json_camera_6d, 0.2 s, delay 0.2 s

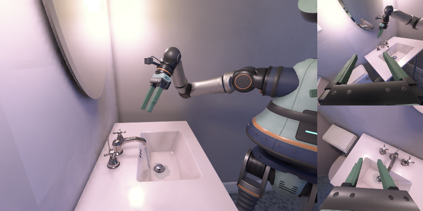R -46 8 572, -44 89 -11, -50 -14 86, 45. L 342 -28 301, -92 10 39, 39 -1 92, 80. Camera 1318, 0 -95 -32
{"right": {"position": [-0.046, 0.008, 0.572], "rotation": [-0.749, -0.426, -0.507, -0.499, -0.140, 0.855], "gripper": 0.045}, "left": {"position": [0.342, -0.028, 0.301], "rotation": [-0.091, -0.995, 0.030, 0.387, -0.008, 0.922], "gripper": 0.080}}

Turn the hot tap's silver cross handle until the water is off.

{"right": {"position": [-0.096, 0.079, 0.598], "rotation": [-0.813, -0.291, -0.505, -0.440, -0.261, 0.859], "gripper": 0.032}, "left": {"position": [0.342, -0.028, 0.301], "rotation": [-0.091, -0.995, 0.030, 0.387, -0.008, 0.922], "gripper": 0.080}}
